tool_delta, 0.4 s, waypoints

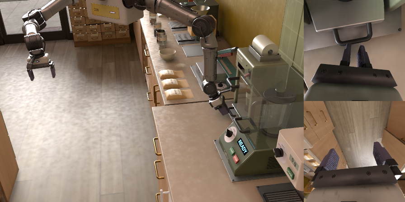R -565 745 1508, 6 100 -5, -99 5 -12, 94. L 364 1052 1605, 53 84 -13, -23 0 -97, 20. Base. Camera 1084, -2 52 86, 100 4 0

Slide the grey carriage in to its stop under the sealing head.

R500500500 L472510471500501500538 B500500500
